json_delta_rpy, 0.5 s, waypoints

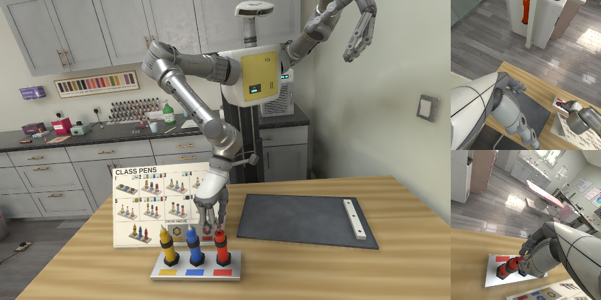R 641 -545 163, 0 0 -100, 44 -90 0, 10, tips 16 38 134, 26 63 135, 7 64 135, -11 47 60. L 693 -204 586, -42 -54 -73, -79 -17 59, 104, tips 9 10 133, 25 -112 135, 6 -113 135, -11 -113 131. Base. Camera 1109 -708 593, -83 38 -40, 46 88 -12

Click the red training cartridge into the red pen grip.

{"right": {"position": {"x": 1.5, "y": 0.8, "z": -7.8}, "rotation": {"roll": -0.7, "pitch": -0.3, "yaw": -13.9}, "grip": 0.00, "thumb": {"thumb_x": -3.0, "thumb_y": 16.0, "thumb_z": -5.0}, "index": {"index_x": -1.3, "index_y": -8.0, "index_z": -2.1}, "middle": {"middle_x": -0.5, "middle_y": -8.1, "middle_z": -3.1}, "ring": {"ring_x": 0.0, "ring_y": 0.1, "ring_z": 0.0}}, "left": {"position": {"x": 0.6, "y": 0.2, "z": -0.3}}}
